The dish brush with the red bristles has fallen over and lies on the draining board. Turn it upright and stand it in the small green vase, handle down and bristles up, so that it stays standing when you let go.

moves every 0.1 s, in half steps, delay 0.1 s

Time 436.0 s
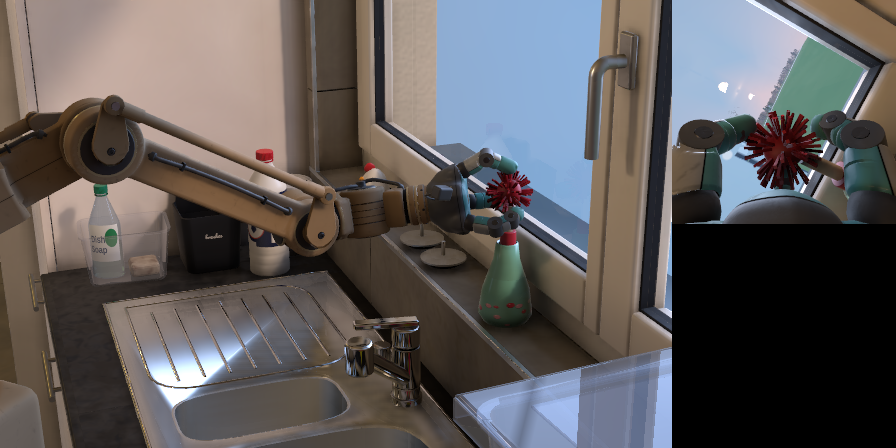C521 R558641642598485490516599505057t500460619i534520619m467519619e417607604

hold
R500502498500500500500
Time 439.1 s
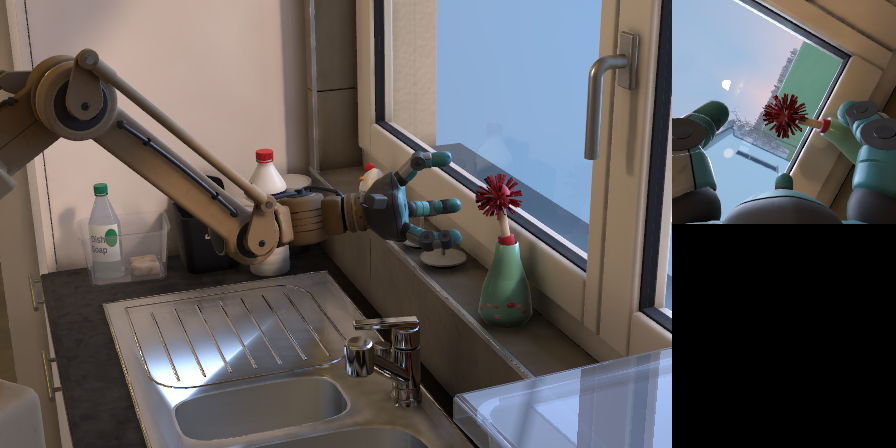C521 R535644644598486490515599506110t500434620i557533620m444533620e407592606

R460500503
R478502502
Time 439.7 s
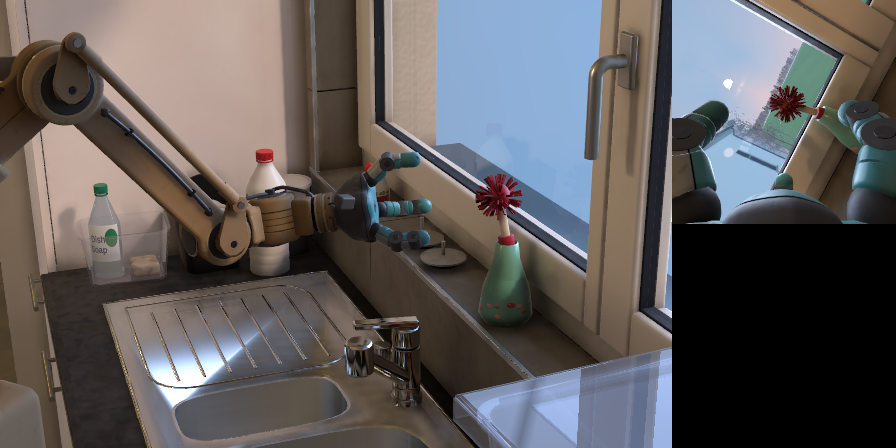C521 R524645645598486490515599506111t500434620i557533620m443533620e404588607

hold
hold
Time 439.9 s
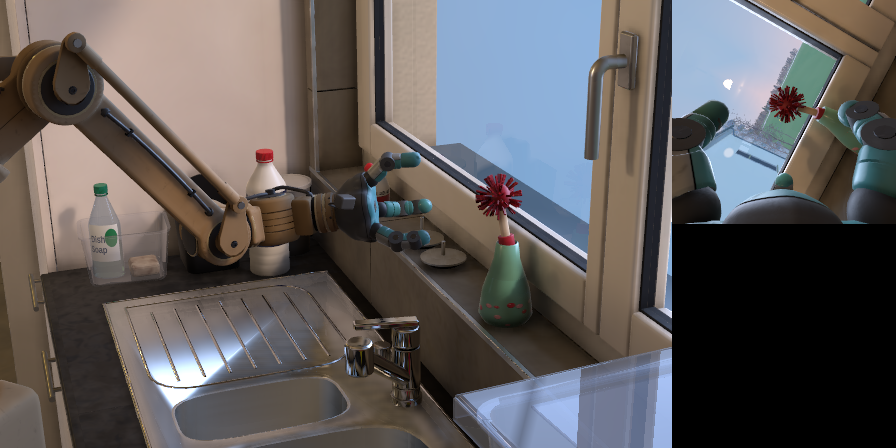C521 R524645645598486490515599506111t500434620i557533620m443533620e404588607

R496500499
hold
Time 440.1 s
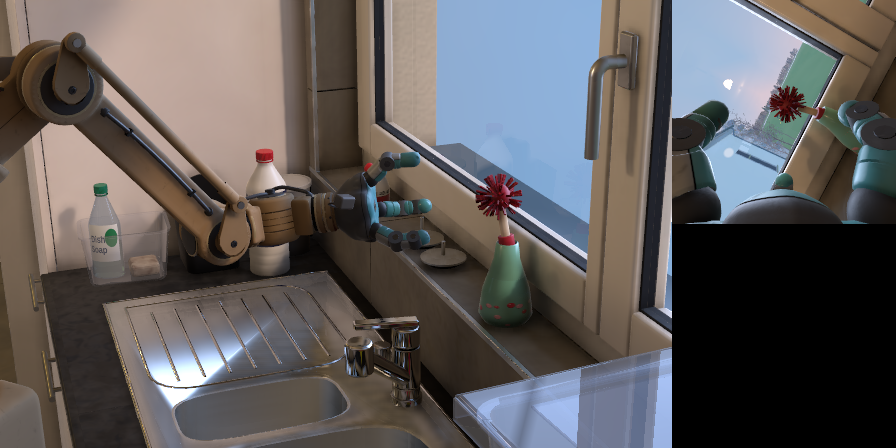C521 R524645645598486490515599506111t500434620i557533620m443533620e404588607

R496500499
hold
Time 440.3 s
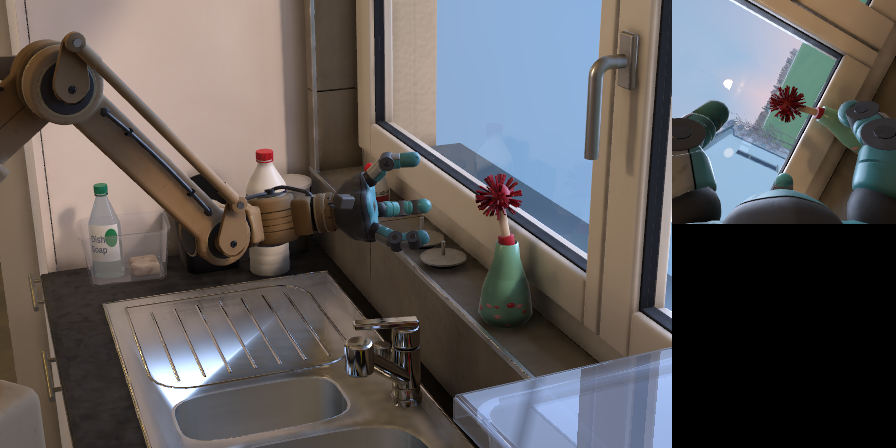C521 R524645645598486490515599506111t500434620i557533620m443533620e404588607

hold
hold
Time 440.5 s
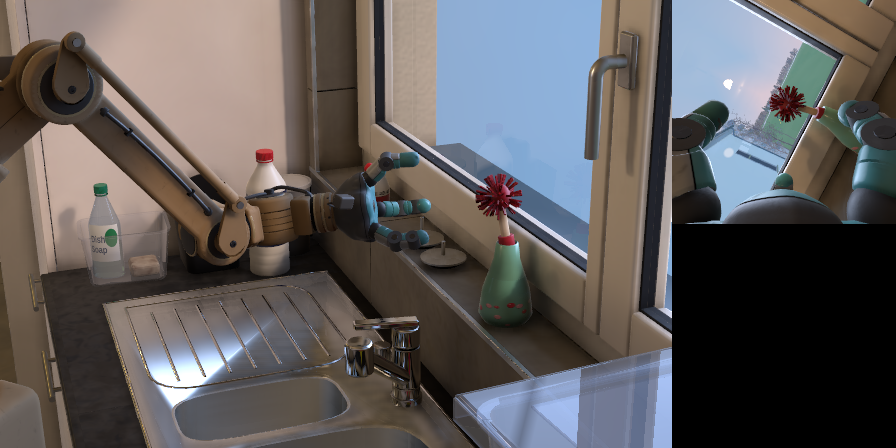C521 R523645645598486490515599506111t500434620i557533620m443533620e404588608

done
